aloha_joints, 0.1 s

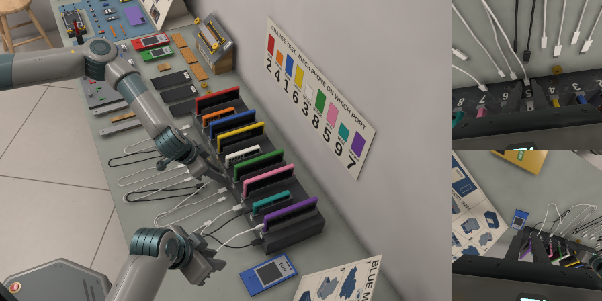R joints 96 75 -97 125 -110 62 -140, 593 -373 210, 51 14 -85, -26 96 0, 25. L joints 82 10 -105 84 -131 69 -91, 742 -24 47, 54 0 -84, -1 100 0, 26. Torso joints 741. Base. Camera 435 -801 1122, 26 60 -75, 92 -40 0
[1.434, 0.171, -1.834, 1.472, -2.281, 1.199, -1.596, 0.20, 1.668, 1.302, -1.698, 2.174, -1.917, 1.078, -2.442, 0.19, 0.741, 0.000, 0.000, 0.000]

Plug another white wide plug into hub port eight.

[1.484, 0.193, -1.815, 1.586, -2.255, 1.274, -1.551, 0.20, 1.669, 1.302, -1.698, 2.175, -1.917, 1.078, -2.441, 0.19, 0.741, 0.000, 0.000, 0.000]
